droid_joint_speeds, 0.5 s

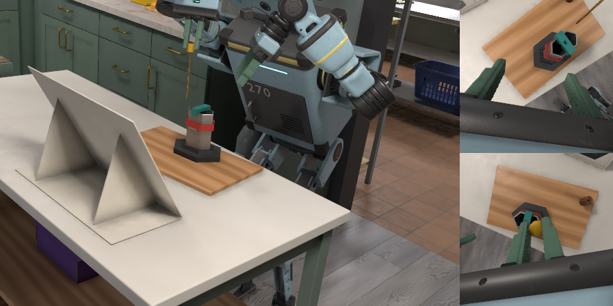R joints 152 2 -79 58 -82 96 32, 590 32 302, 33 18 -93, 46 -89 0, 17. L joints 127 38 -52 92 -87 102 6, 566 179 256, 31 -38 -87, -77 -64 0, 81. Torso joints 321. Camera 1719 972 640, -76 -52 -39, -60 79 11

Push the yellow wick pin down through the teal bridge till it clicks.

[0.02, -0.07, 0.03, 0.00, 0.02, 0.01, 0.00, 1.00, 0.33, 0.20, -0.24, 0.01, 0.01, 0.01, 0.44, 0.18, 0.001]
